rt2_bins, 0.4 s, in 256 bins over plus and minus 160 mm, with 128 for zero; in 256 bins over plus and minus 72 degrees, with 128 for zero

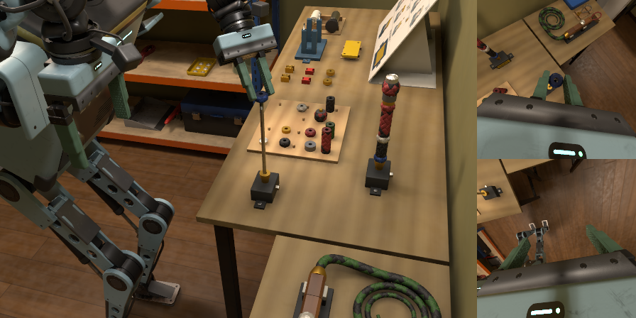R 382 -387 368, 0 0 -100, 0 -100 0, 110. L 522 -67 264, 43 -49 -76, -75 -66 0, 28. Base. Camera 750 -844 741, -27 74 -62, 95 29 -7

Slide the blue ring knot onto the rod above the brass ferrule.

0 128 128 128 128 128 128 0 128 128 122 128 128 128 255 128 128 128
